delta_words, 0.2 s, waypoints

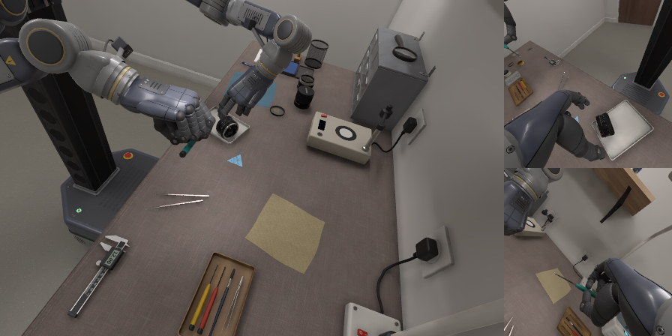R -44 353 349, 43 89 -18, 90 -44 0, 0, tips 18 35 107, 19 54 109, 7 45 64, -10 43 57, -22 42 52. L 30 464 620, -7 94 34, 68 -21 70, 86, tips 15 4 124, 24 -97 125, 6 -97 125, -10 -40 66, -21 -39 59. Camera 596, 12 75 65, 99 -16 0

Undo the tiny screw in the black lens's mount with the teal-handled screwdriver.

R right 0 tipaway 0t500505498i500496498m500500500l500500500 L left 8 down 24 near 4 cw 6 close 1t500500500i500500500m500500500r500500500l500500501
